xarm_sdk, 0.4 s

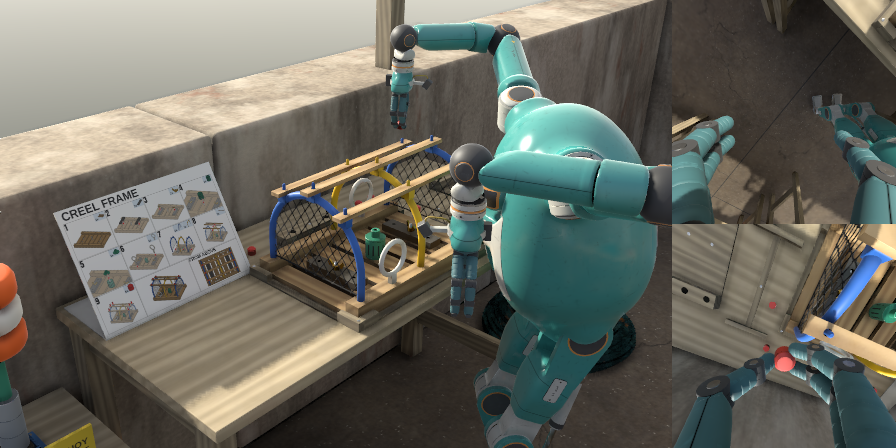R 309 -459 284, 0 -1 -100, 31 95 -1, 13, tips 0 -17 145, 12 13 146, -12 13 146. L 269 414 265, 0 1 -100, -16 -99 -1, 110, tips 0 65 145, 12 -63 146, -12 -63 147. Base. Camera 491 1551 955, 0 -90 -44, -100 0 0
right.set_servo_cartesian([308.6, -458.7, 283.7, -179.6, 0.1, 161.8])
right.set_gripper_position(85)
right.move_thumb(0.0, -16.8, 144.6)
right.move_index(11.5, 13.1, 145.8)
right.move_middle(-11.5, 12.7, 146.3)
left.set_servo_cartesian([269.1, 413.7, 264.8, -179.3, 0.2, -9.0])
left.set_gripper_position(744)
left.move_thumb(0.0, 64.7, 145.4)
left.move_index(11.5, -62.5, 146.3)
left.move_middle(-11.5, -63.0, 146.6)
base.move(0.0, 0.0, 0.0)

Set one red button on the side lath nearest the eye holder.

right.set_servo_cartesian([310.0, -401.0, 312.5, -179.9, -0.3, 161.8])
right.set_gripper_position(0)
right.move_thumb(0.0, -3.5, 139.2)
right.move_index(11.5, 3.3, 141.8)
right.move_middle(-11.5, -0.7, 140.7)
left.set_servo_cartesian([269.2, 413.7, 264.7, -179.3, 0.2, -9.0])
left.set_gripper_position(743)
left.move_thumb(0.0, 65.2, 145.8)
left.move_index(11.5, -63.2, 146.1)
left.move_middle(-11.5, -63.3, 146.5)
